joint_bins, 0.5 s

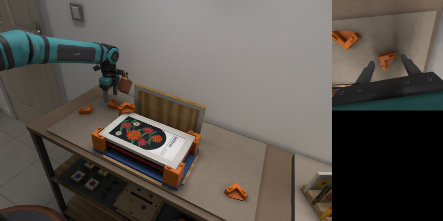R joints 4 8 101 0 72 80, 722 -44 67, 0 0 -100, 99 11 0, 74. Camera -10 -648 645, 76 31 -57, 42 -90 8

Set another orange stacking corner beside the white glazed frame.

128 131 136 128 117 128 171
